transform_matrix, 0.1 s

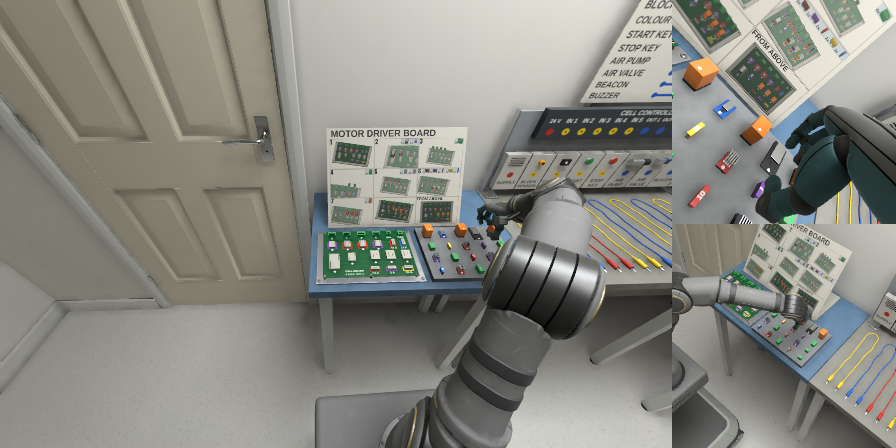R 493 -278 82, 1 1 -100, 100 -1 1, 21, tips 13 16 90, 14 63 91, 5 36 62. Base. Camera 23 153 550, 74 -5 -67, -6 -100 0
matrix: 0.014 1.000 0.012 0.493 1.000 -0.014 0.005 -0.278 0.006 0.012 -1.000 0.082; gripper: 0.021; thumb: 0.013 0.016 0.090; index: 0.014 0.063 0.091; middle: 0.005 0.036 0.062
base: 0.000 0.000 0.000

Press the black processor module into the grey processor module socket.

matrix: 0.022 0.999 0.028 0.542 1.000 -0.022 0.003 -0.297 0.003 0.028 -1.000 0.063; gripper: 0.014; thumb: 0.013 0.023 0.088; index: 0.015 0.054 0.088; middle: 0.005 0.036 0.060
